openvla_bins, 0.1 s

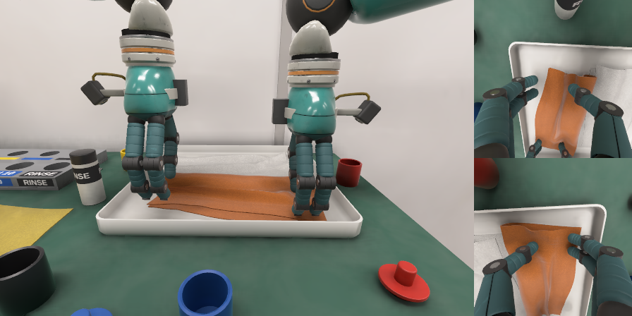R 92 51 325, 1 95 33, -2 33 -95, 46, tips 0 -32 145, 12 31 146, -12 31 146. L -105 29 320, -1 94 33, 2 -33 94, 47, tips 0 33 146, 12 -31 146, -12 -31 147. Base. Head 0 20. Camera 1002, 0 -94 -34

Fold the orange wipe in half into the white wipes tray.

128 128 128 128 128 128 93 128 128 128 128 128 128 128 128 128 129 125 133 131 128 128 95 128 128 128 128 128 128 128 128 128 128 128 128 128 128
